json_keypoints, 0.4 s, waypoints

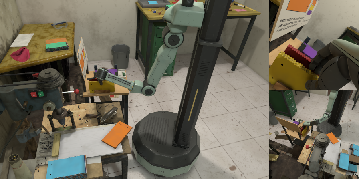R 593 -78 613, 9 -26 -96, 33 -90 27, 26, tips 20 33 149, 30 79 149, 8 79 150, -13 48 80. Base. Camera 60 1142 1561, 16 -77 -62, -97 -23 3
{"arm": {"points": [581.8, -46.7, 728.5, 585.2, -56.8, 606.8, 600.5, -98.7, 619.5], "thumb": [19.6, 33.2, 149.0], "index": [30.5, 78.6, 149.5], "middle": [8.3, 78.8, 149.8], "ring": [-13.4, 48.5, 79.9]}, "base": [0.0, 0.0, 0.000]}

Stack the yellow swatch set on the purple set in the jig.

{"arm": {"points": [581.0, -47.2, 718.6, 585.5, -57.3, 597.0, 600.2, -98.1, 609.3], "thumb": [19.8, 33.4, 149.1], "index": [30.7, 78.3, 150.0], "middle": [8.2, 79.1, 150.6], "ring": [-13.4, 48.2, 79.5]}}
